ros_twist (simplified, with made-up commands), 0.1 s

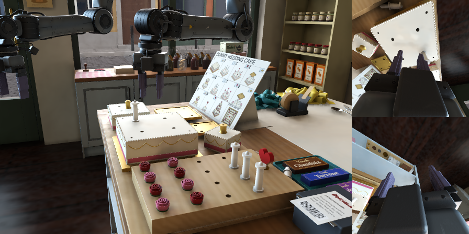R 508 -332 946, 0 0 -100, 0 -100 0, 94. L 356 110 963, 0 -1 -100, 28 -96 0, 41. Base. Camera 1091 589 1182, -84 -45 -32, -47 88 0

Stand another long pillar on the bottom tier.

right_twist: {linear: {x: 0.000, y: 0.000, z: 0.000}, angular: {x: 0.00, y: 0.00, z: 0.00}}
right_gripper: {position: 0.094}
left_twist: {linear: {x: 0.037, y: 0.224, z: -0.025}, angular: {x: 0.00, y: 0.00, z: 0.00}}
left_gripper: {position: 0.041}
cmd_vel: {linear: {x: 0.000, y: 0.000}, angular: {z: 0.00}}
